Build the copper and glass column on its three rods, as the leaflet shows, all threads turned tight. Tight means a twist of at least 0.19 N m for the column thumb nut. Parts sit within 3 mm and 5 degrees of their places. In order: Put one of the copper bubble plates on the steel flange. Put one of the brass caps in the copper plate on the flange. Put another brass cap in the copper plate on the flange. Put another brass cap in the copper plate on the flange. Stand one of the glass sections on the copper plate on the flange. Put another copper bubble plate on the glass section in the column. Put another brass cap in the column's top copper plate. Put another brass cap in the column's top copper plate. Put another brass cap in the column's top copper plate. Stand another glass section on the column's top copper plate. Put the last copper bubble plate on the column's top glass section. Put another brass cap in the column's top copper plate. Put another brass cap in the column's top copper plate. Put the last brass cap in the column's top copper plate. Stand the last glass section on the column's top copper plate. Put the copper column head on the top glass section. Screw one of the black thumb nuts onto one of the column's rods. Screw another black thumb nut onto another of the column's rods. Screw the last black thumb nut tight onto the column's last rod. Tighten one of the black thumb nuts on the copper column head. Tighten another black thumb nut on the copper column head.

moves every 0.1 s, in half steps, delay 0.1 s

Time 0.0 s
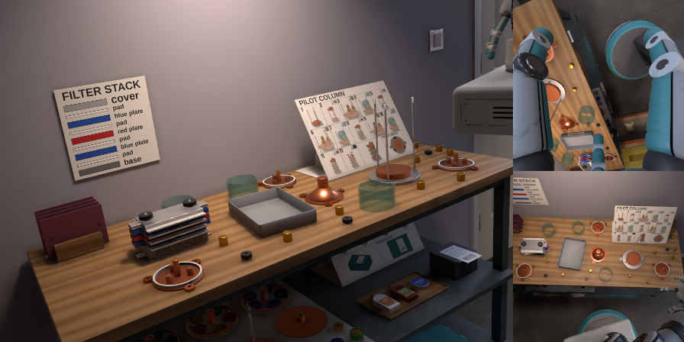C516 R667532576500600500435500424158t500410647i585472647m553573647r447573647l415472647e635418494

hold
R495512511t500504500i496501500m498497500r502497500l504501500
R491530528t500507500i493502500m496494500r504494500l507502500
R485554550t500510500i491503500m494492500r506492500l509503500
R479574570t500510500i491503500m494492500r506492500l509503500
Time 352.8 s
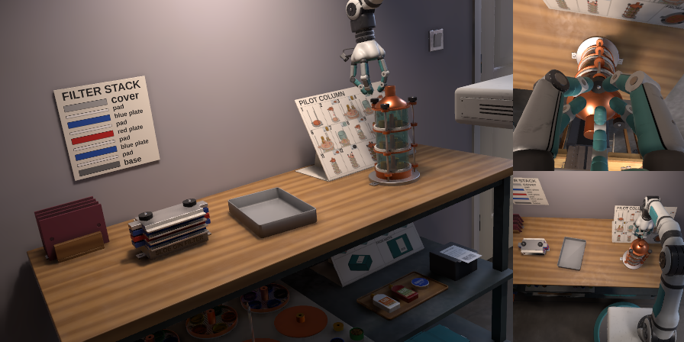C516 R585554641507599488597490478033t500475646i523492646m513520646r487521646l476492646e630447571

R524462489496408517500
R525464487496404517500
R525470487497402515500
R525478487500400514500
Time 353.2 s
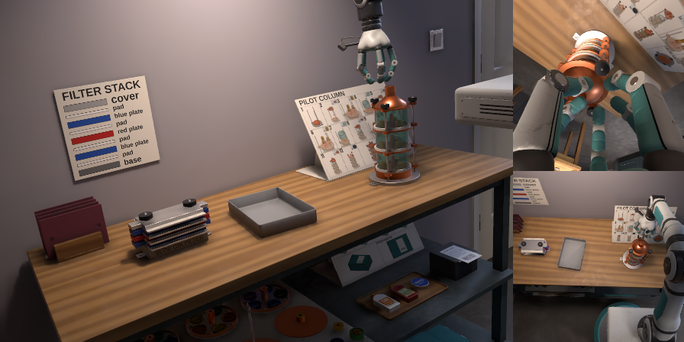C516 R589546639504599489592501539034t500475646i524492647m515520646r486521646l476492647e635442566

R525482487500400514500
R525486487500402514500
R525490487503402514500
R525494487504400512500
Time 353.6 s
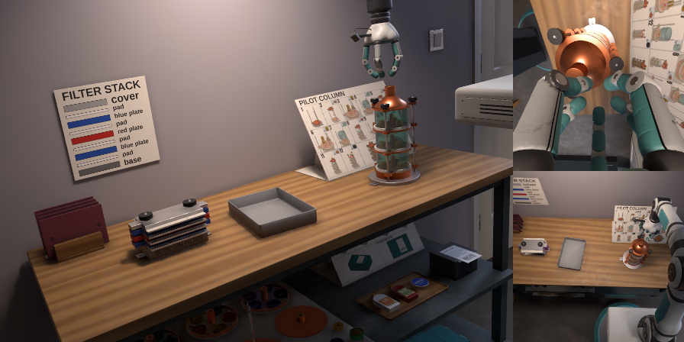C516 R593543636500600491541508591034t500475646i524492647m515520646r486521646l476492647e639438561

R525498487504400512500
R525504487504400512500
R525506487507400512500
R525508487508402510500
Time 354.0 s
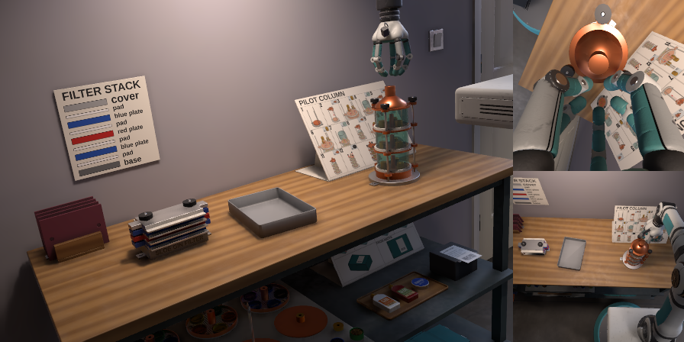C516 R598542634496600493468505595034t500475646i524492647m515520646r486521646l476492647e643435557

R523508486508404510500
R523510486508406510500
R524512489509406508500
R524514489510404507500
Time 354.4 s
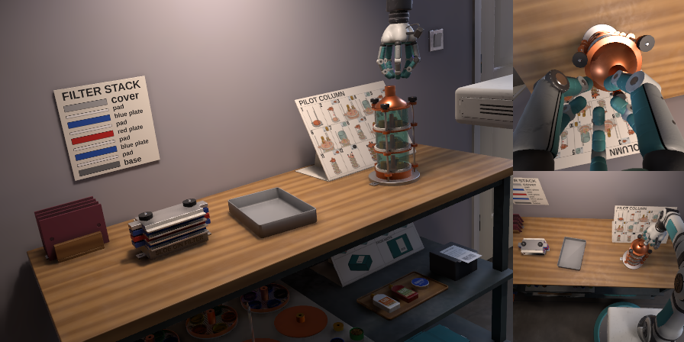C516 R603545631493600495414496551034t500475646i524492647m515520646r486521646l476492647e646433553

R523518486512404508500
R523518486512406508500
R523518486512406508500
R522520488513406506500
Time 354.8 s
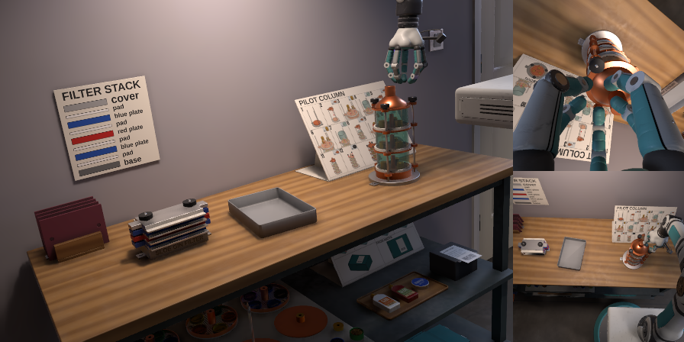C516 R607549629490599497402489482034t500475646i524492647m515520646r485521646l476492647e648432551

R524524489515408507500
R522526488515416507500
R514532490509440504500
R506536494506468502500
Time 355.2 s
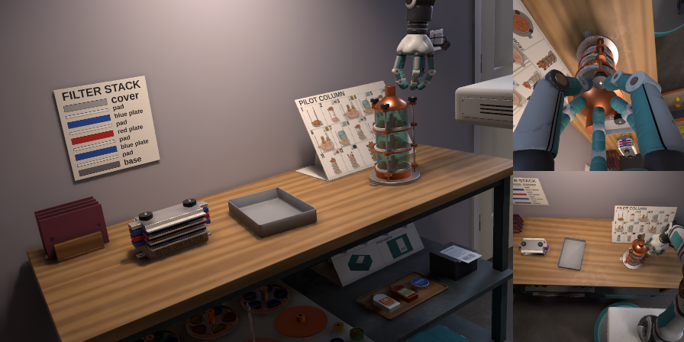C516 R611554627486599499435490424034t500475646i524492647m515520646r485521646l476492647e650432551

R501538498503486499500
R498532499
R498518499
hold
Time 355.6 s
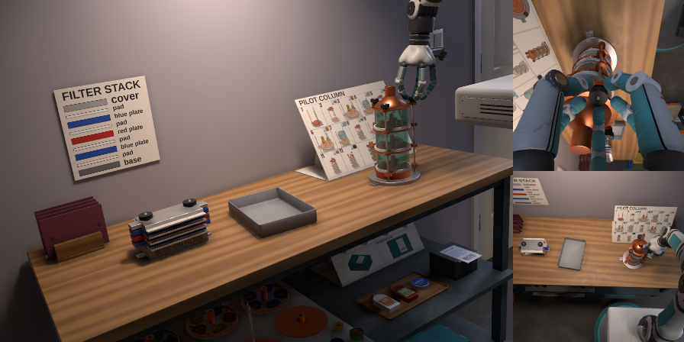C516 R611562626486599499448492415034t500475646i524492647m515520646r485521646l476492647e648433555

hold
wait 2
Rt500503500i497501500m498498500r501498500l503501500
Rt500505500i495502500m497496500r502497500l505502500
R504498498502502501500r502496500
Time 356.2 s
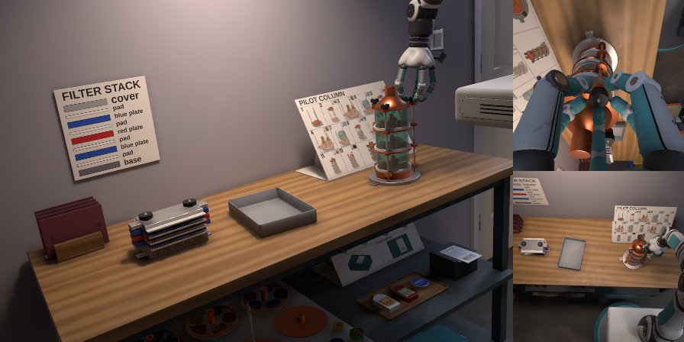C516 R611563626486599499448492415033t500475646i524492647m514520646r486520646l476492647e648434555

Rt500505500i495502500m497496500r502496500l505502500
Rt500505500i495502500m497496500r502496500l505501500
R501498498497506501500t500504498i494502497m496495497r504495497l507502497
R501498498493538500500t500512493i483506489m489485489r511485489l518506488
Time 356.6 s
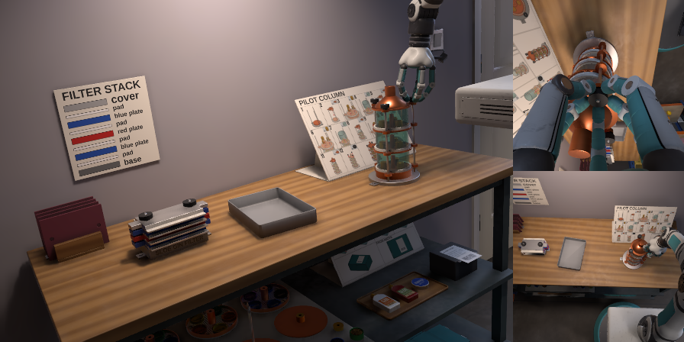C516 R611563626485599500447492416024t500481647i518494647m512516647r487517647l481494647e648433555

R503500499490570501500t500516490i478507485m486481485r514481485l523507484
R503498499488586500500t500513491i481508487m487484487r511482487l520505486
R503496499487592499500t500513492i481509487m486484487r510481487l521504487
R501496498486592500500t500516490i477511483m483480482r511476483l526504483
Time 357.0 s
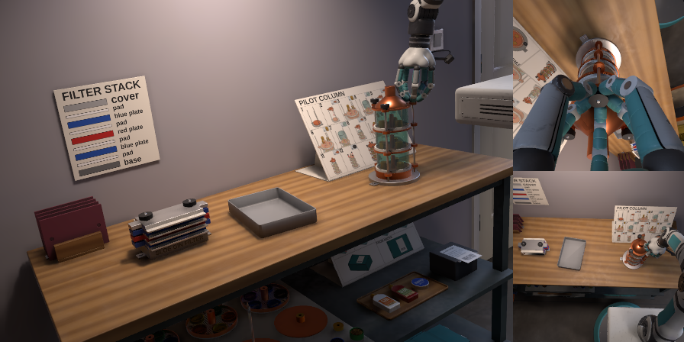C516 R611563626485599500417487446020t500483645i516493646m512514646r491517646l483496646e648433555

R503496499486592500500t500520487i471514477m478476476r514471477l531504478
R504496498486594500500t500524483i468518471m474474470r516468472l535504472
R502496497486594500500i468519471m473475470l535502473
R502494497486592500500i469521470m471475470r514468473l535499474
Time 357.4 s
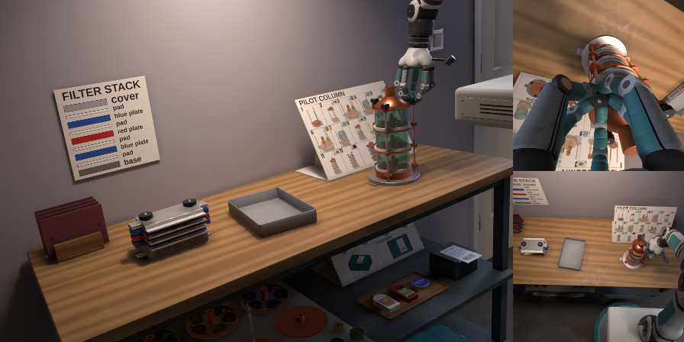C516 R611563626485599500402486512019t500484644i515490645m515511645r493517645l484500644e648434555

R502494497486592500500m470476469r513467473l535497474
R501494498486594500500i469523470m469476469l535496474
R501494498487594501500r512467474l535495475
R501494498487594501500
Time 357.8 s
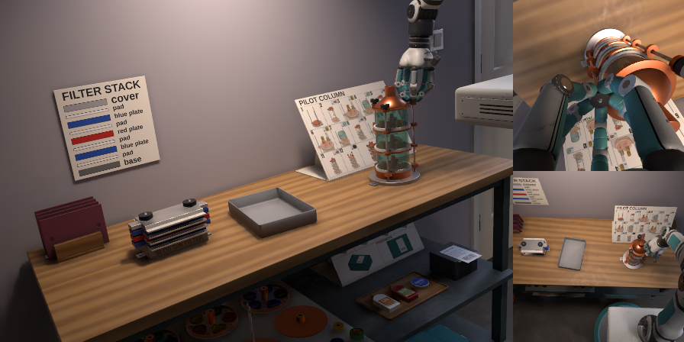C516 R611563626486599499432491572019t500484644i515490645m515511645r493516644l484499644e648434555

R501494498486594500500t501523484i469525469m468477468r512468474l535494475
R501494498486594500500
R500494500486592503500t501524484i469527468m466478468r511468475l535491475
R500492500489580502500
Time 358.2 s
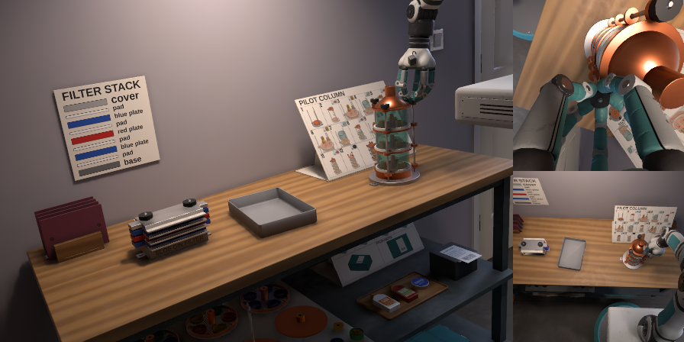C516 R612563626487599500492499600018t500483644i515489646m516510645r494515643l485500643e648434555

R500492500489568502500t501524483i469528467m465479468r510468476l535489475
R500494500489564502500t501524483i469529466l535488475
R502494501492564502500t501524483i470530466m464480467r509468476l536487475
R503494499492562502500t501525482i468526466m470477469r516473477l536496474
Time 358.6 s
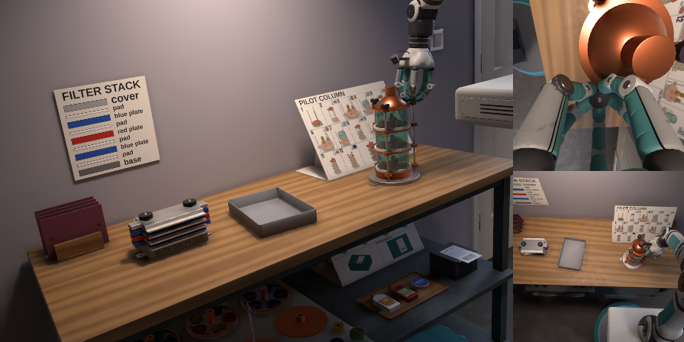C516 R611563626486599500542506590018t500482645i516492646m511513645r488511643l484494644e648434555

R503494499492562502500t501525482r517475477l537495474
R503494499492562502500
R503494499492562502500t501525483r517474478l537493474
R503494499491564503500t501525482m467480469l538492473
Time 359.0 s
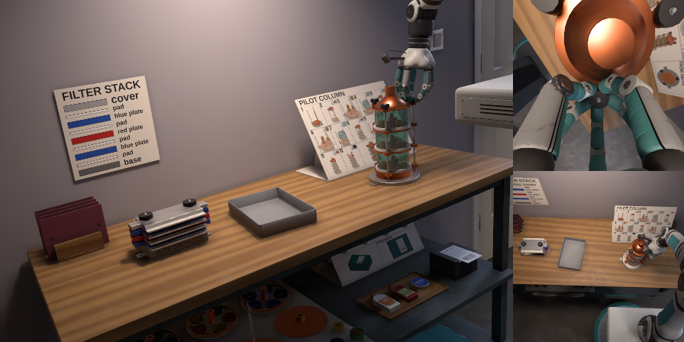C516 R611563626486599500576511564018t500482645i517494646m513511644r489512643l483496644e648434555

R503494499490564501500t501525482i467516469m466480469r515471476l530508477
R508496495490562501500i472513475m470479470r516468474l526526474
R508496491492558502500i469504474m473481475r518469474l525525475
R507498490494538501500i472501478m474479474r520469473l525526475
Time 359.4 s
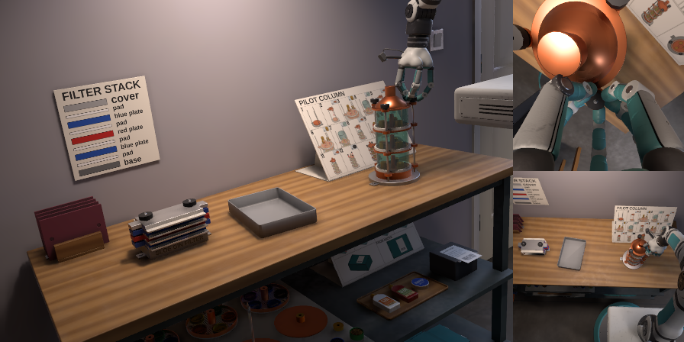C516 R611563627486599500596514526018t500483645i513503642m508513644r488515645l492483642e648434555

R505502489496516500500t500525482i475497482m482477477r521468470l525527474
Ri475496482m484476478
Rl525528474
Rt500519488i481500487m488481485r517474480l523520480
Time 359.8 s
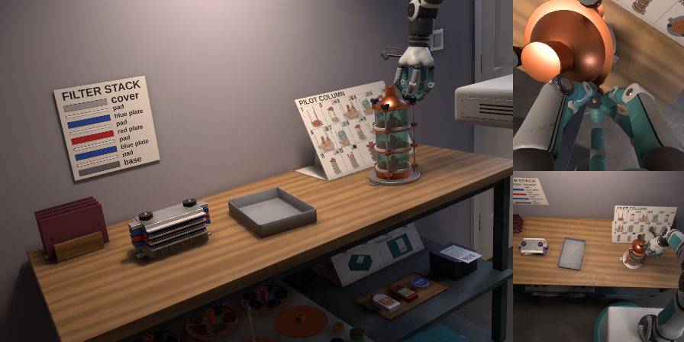C516 R611562628484599500598515509019t500483645i510506640m501515642r487515645l491483642e648433555

R503500488t500507496i493499496m495493495r506490494l508507495
Rt500499500i500500499m499500500r499500500l500500501
R505500489497500508500i501500500m499501500l499500500
R507498490497498515500m499501499r500500499
R508488491501488510500t500499500i500499500l498500500
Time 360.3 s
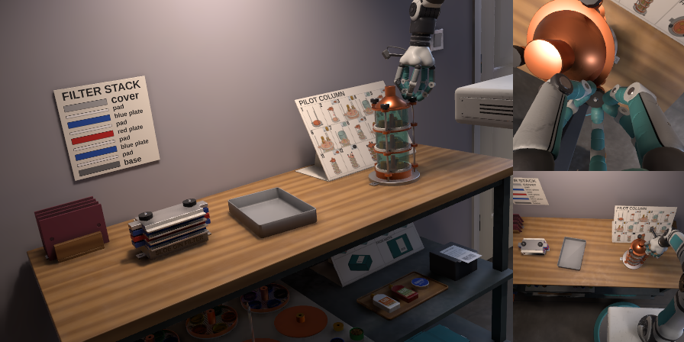C516 R611562627481598500598519508023t500481645i513506641m503517644r486517646l490482643e649433555

R509480494505476503500t500498500i501499499m500501499r498502500l498499500
R505480496506474499500m501502499l498499499
R504486498503476495500t500497500i506494502m506503502r499502501l494502501
R500494500504476493500t500497501i508491505m508502503r500502501l492507503
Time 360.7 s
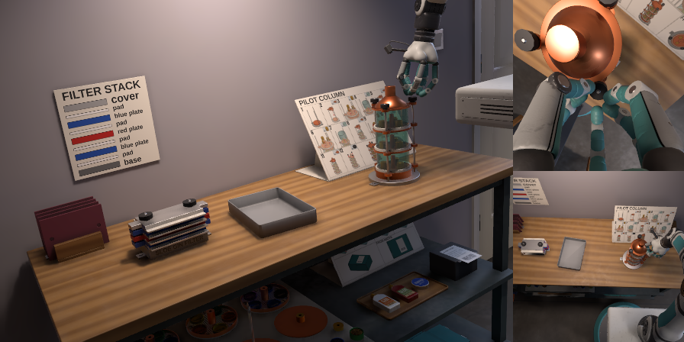C516 R612558626479598500595521523026t500479645i514505641m503518642r485518646l487482643e651432552

R500498500504478493500t500497501i508491505m509502503l492506503
R501498498504478493500t500498501i506493503m507501502r500502500l494506502
R501498498504478493500l496504501
R499504497503478495500t500499500i502497501r500501500
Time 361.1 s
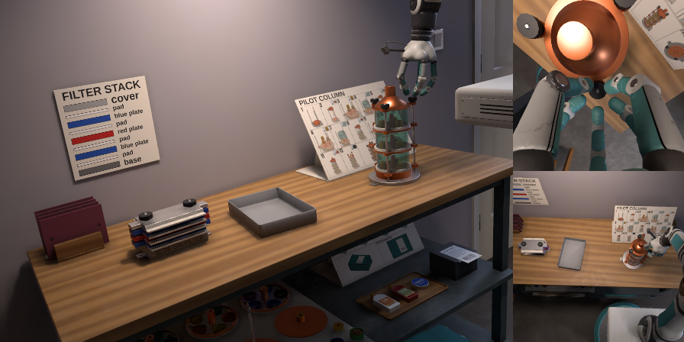C516 R612558626484599500591515540032t500476646i523495646m513520646r485520646l478490646e650432552

R499512497503478499500
R500520500504478500500l499501500
R501522498503480499500
R499514497502488501500
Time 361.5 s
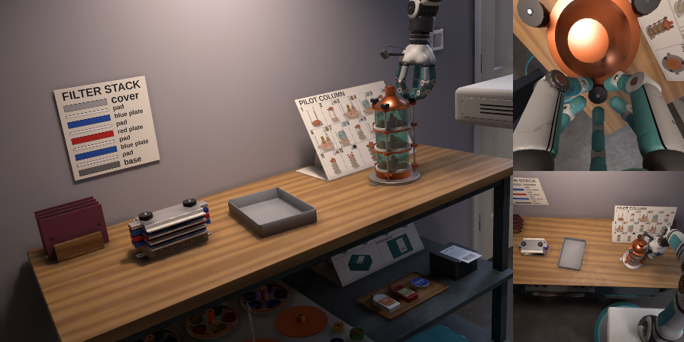C516 R611561626486599500583512554034t500475646i524493646m514520646r485520646l476492646e649433554

R501504498
hold
R503498499500500500500
Ri499500500r501499500l501500500
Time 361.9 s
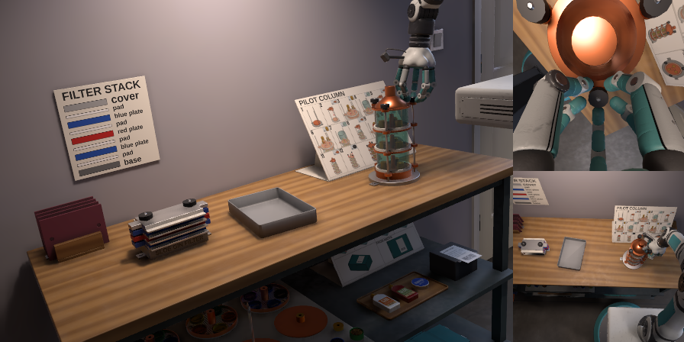C516 R611563626485599500581512557034t500475646i524493646m514520646r485520646l476492646e648433555

R501498498t500504500i496501500m498497500r503497500l504501500
Rr503496500
Rt500504500i495501500m498497500r503496500l504502500
R504498498500502500500t500504500i495501500m498497500r503496500l504502500
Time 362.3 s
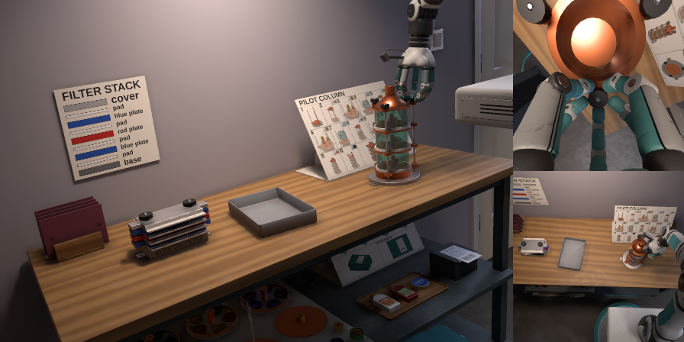C516 R611563626485599499581512557027t500479646i521493647m512518646r487518647l479493646e648434555

Rt500504500i496501500m498497500r503496500l504502500
R503498499500504500500t500499500i499501499m499498500r501499499l502501500
R503500499497520501500t500509495i485505491m493489493r509488492l513504492
R501500498493540500500t500519489i473509482m486480484r516478482l525508483
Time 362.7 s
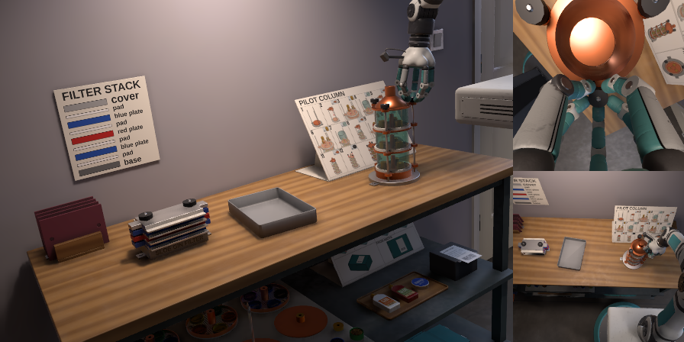C516 R611563626485599500583513554023t500480647i519494647m511515646r489516647l481494647e648433555

R501498498493552500500t500517490i476508484m487483486r514480485l523506485
R503496499493554500500t500518490i474510483m484483485r513479484l525504484
R503496499493556500500t500520487i472512479m481482482r513475481l528502481
R502496501493556500500t500522485i470515476m477481479r512472478l530500479
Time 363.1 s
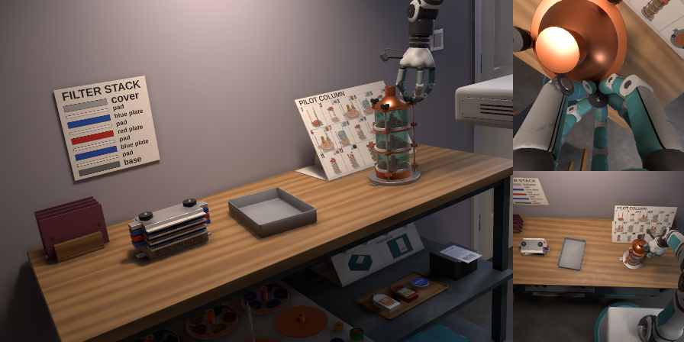C516 R611563626485599499597515520019t500482646i517491646m514511645r494516645l483500645e648434555

R502496501493556500500t500523485i469516475m474481478r511471478l531497479
R502496501491556499500i469517475m474482479r510472479l531497479
R502496501492538497500m474483479l531497478
R502496501497516498500i470518475l532494478
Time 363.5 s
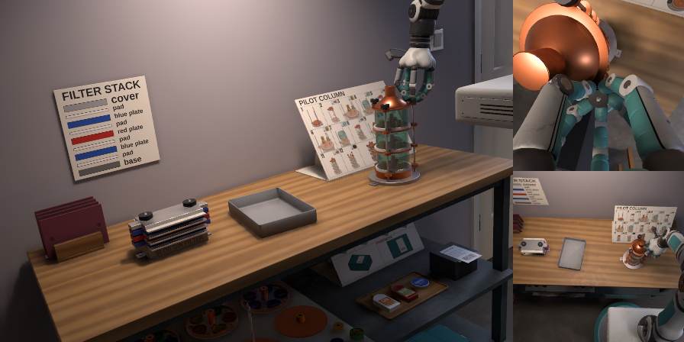C516 R611563626484599500597515481019t500481646i516491646m515510644r495515645l483500645e648433555

Ri471519475m472484479r508471479l532493478
Rm471485479r508470479l533492478
R502496501500504500500t501523485i472520476r507470479l533491478
R502496501497518501500t501523484m470486479r507469479l534492477
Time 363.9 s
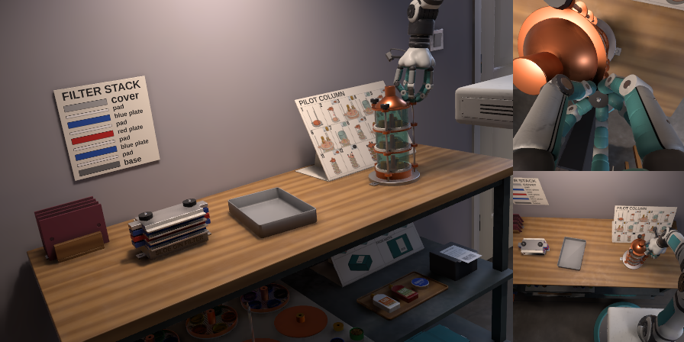C516 R611563626485599500597514478019t500482646i516491645m515510644r495516645l483497645e648434555

R504496500494532501500t501523484i473520476r507468478l530503478
R504496500493540500500t501523484m470485478r507466476l529509477
R503496492493540500500t501522485i477518479m473484478r510464473l521521481
R503496488496528500500t501521486i479518481m474484478r511462472l522526479
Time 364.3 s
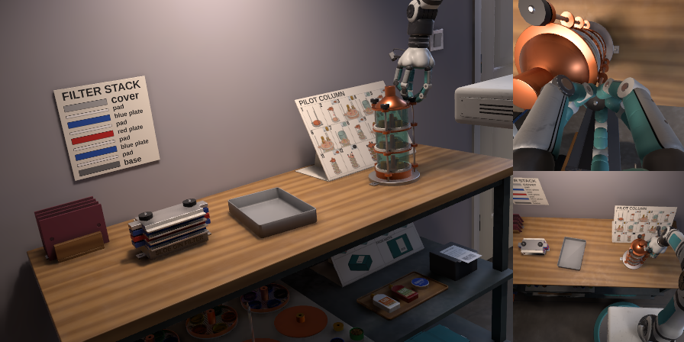C516 R611563628485599500590513458017t500485644i510494643m510510643r492519646l492483642e648434556

Rt501520486i481518482r511460471l522525478
Rt501520486m473485478r509459470l523522478
Rt501519487i483518483m473486479r508459471
Rt501515490i485514486m478487483r507464477l522515482
Rt500506497i494505496m492495495r505487494l509507495
R503494485t500500499i500501500m500501500r501500500l500501500
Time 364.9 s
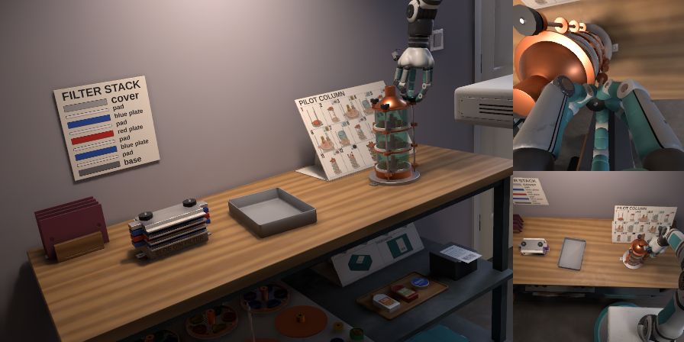C516 R611563628486599500586512450017t500486644i509494643m510509643r493520646l490484643e648434555

Rt500500499i500501500r499501500l500501500
R502494489t500500499i500501499m498501499
R505484492500490500500m497501499r498500500l501502499
R506476494502476501500t500499499i499502498m498502499r498502500l500501499
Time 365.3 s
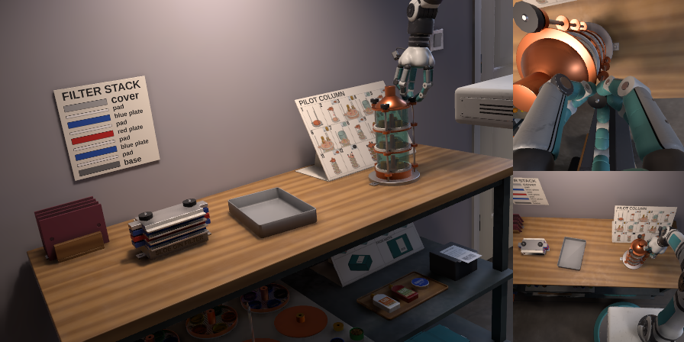C516 R611562627485599500585513450023t500482645i514491645m515511645r493521646l487482644e648433555

R505476496506462502500i500502497m499502498r497503500l499501499
R504486498507450500500t500497500i502501499m501503500l498501500
R503494499507446500500t500496502i508499502m502505502r496500501l495504502
R502498501507446500500t500495502i508499503m502505502r496498500l494504502
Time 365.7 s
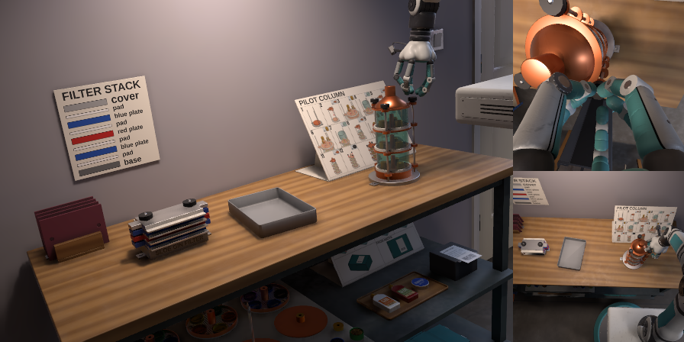C516 R612558626485599500595514474025t500482644i514493643m513513643r490523646l486483644e649432552

R503498499509446501500t500495502i507499503m502505502r496498500l493507502
R504498498509446501500i505500502l494505502
R502502497509446501500t500498501l496504501
R501510498507446500500m500502501
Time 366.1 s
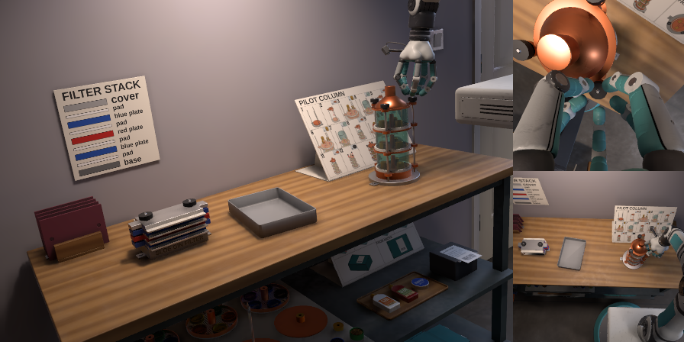C516 R612558626485599500598515514033t500476646i522492646m515519646r486521647l478490646e649432552

R498520499507446500500
R498524499509448501500i501500500
R499516497506466502500
R501504498
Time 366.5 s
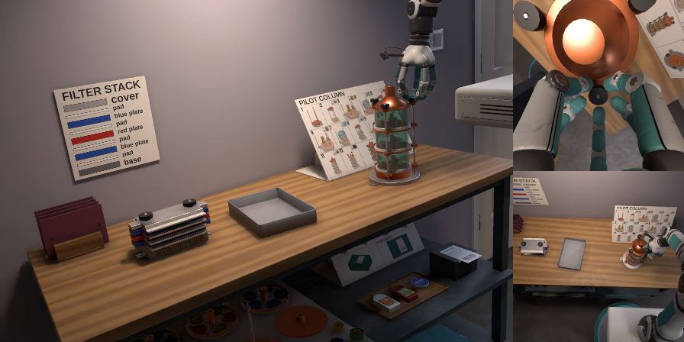C516 R611562626485599500584513552035t500475646i524492646m515521647r485521647l476492647e648433555

R503498499500498500500t500499500
hold
Rt500501500i499500500m499499500r500499500l501501500
Rt500504500i496501500m497496500r502496500l504502500
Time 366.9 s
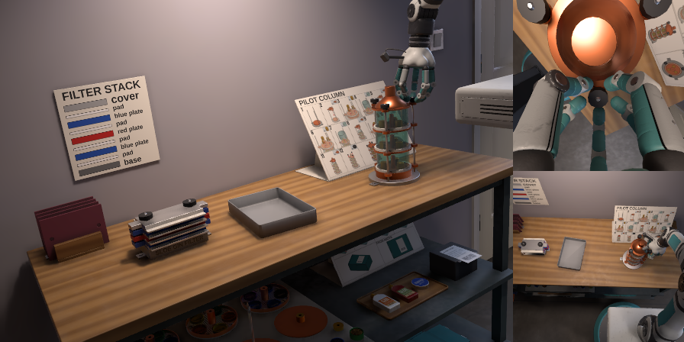C516 R611563626485599499581512557035t500475646i524492646m515521647r485521647l476492647e648434555

hold
R502498497500502500500t500504500i496501500m497495500r503496500l505502500
Rt500504500i495502500m497495500r503496500l505502500
Rt500505500r503496500
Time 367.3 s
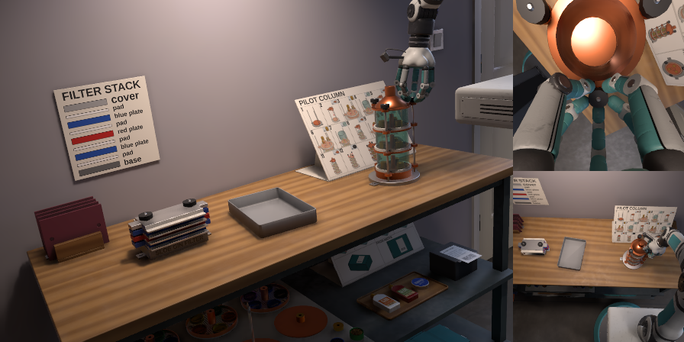C516 R611563626485599499581512557025t500479646i520493647m512517647r488517647l481494647e648434555

R503498499500502500500t500508496i489504494m492489493r507490494l511504494
R503500499497518501500t500518489i476508483m484478481r515479483l525508482
R503500499494538501500t500522485i471509478m481474476r518475478l530510477
R503496499493552500500t500519488i475509482m483477480r515478482l526508481
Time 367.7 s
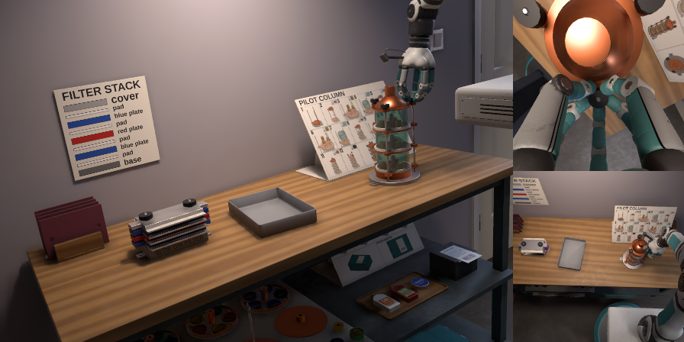C516 R611563626485599499586513549020t500481646i517493646m511514646r491515646l483495646e648434555

R503496499491556499500t500520487i475511481m482477480r513476481l527507480
R503496499493556500500t500521486i474514479m480478478r512474480l529504479
R503496499493556500500i474517478m477478477r510472479l531501478
R502494501493556500500t500522485i474520477m474479476r508470479l531499478
